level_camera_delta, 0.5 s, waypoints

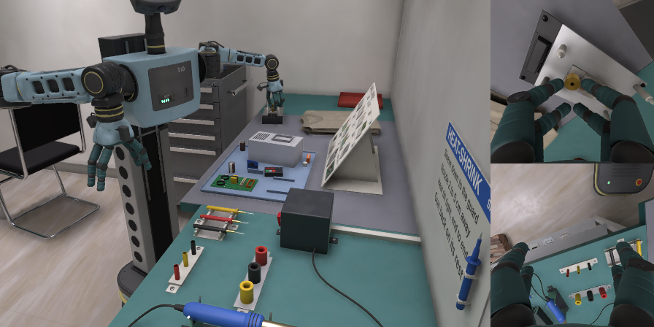R -304 382 792, 0 100 0, 60 0 80, 112, tips 19 -66 131, 19 66 131, -19 66 131, -19 -66 131. L 146 529 1841, 13 99 5, -41 0 91, 21, tips 19 19 131, 19 -19 131, -19 -9 128, -19 9 128. Base. Camera 602, -1 42 91, 100 2 0

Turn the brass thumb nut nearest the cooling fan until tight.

R500500500500500500500 L483499511500363500505t500503500i500497500m500489502r500511502 B500500500
